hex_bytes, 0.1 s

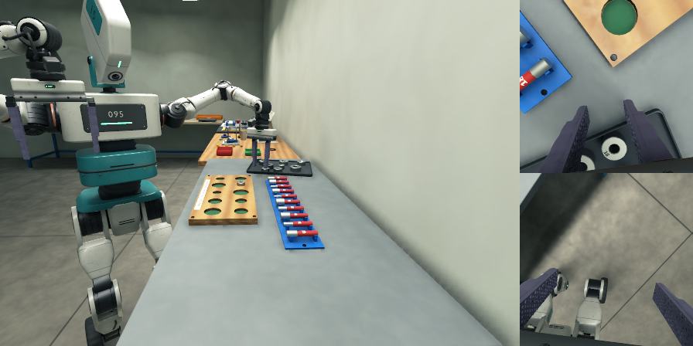R -483 141 632, 0 100 0, -81 0 -58, 128. L 8 307 1165, -2 100 -4, -91 0 41, 47. Base. Camera 367, 1 29 96, 100 -2 0

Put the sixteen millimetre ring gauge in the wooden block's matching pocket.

8008008008008008000007077F77FB8007E073FA21800800800
